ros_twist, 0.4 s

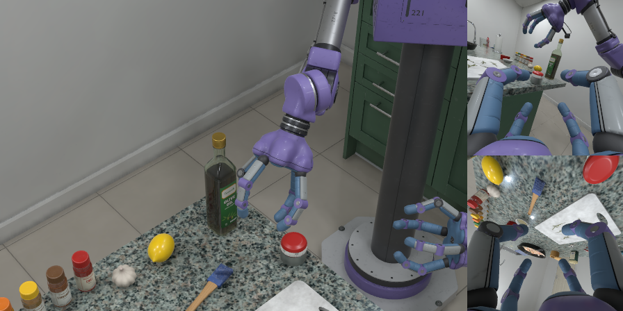R 831 -410 227, 57 -28 -78, 62 76 18, 98, tips 0 -59 179, 58 0 179, 0 58 179, -58 0 179. L 710 -86 70, 8 -98 16, -48 11 87, 91, tips 0 56 179, 55 0 179, 0 -55 179, -55 0 179. Camera 1925 -311 1360, -74 -11 -66, -13 99 -2

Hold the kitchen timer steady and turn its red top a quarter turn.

right_twist: {linear: {x: -0.089, y: 0.091, z: -0.182}, angular: {x: 0.22, y: 0.90, z: 0.41}}
right_gripper: {position: 0.098}
right_thumb: {thumb_x: 0.000, thumb_y: 0.000, thumb_z: 0.000}
right_index: {index_x: 0.000, index_y: 0.000, index_z: 0.000}
right_middle: {middle_x: 0.000, middle_y: 0.000, middle_z: 0.000}
right_ring: {ring_x: 0.000, ring_y: 0.000, ring_z: 0.000}
left_twist: {linear: {x: -0.031, y: -0.020, z: -0.026}, angular: {x: -0.38, y: -0.02, z: 0.18}}
left_gripper: {position: 0.091}
left_thumb: {thumb_x: 0.000, thumb_y: 0.000, thumb_z: 0.000}
left_index: {index_x: 0.000, index_y: 0.000, index_z: 0.000}
left_middle: {middle_x: 0.000, middle_y: 0.000, middle_z: 0.000}
left_ring: {ring_x: 0.000, ring_y: 0.000, ring_z: 0.000}
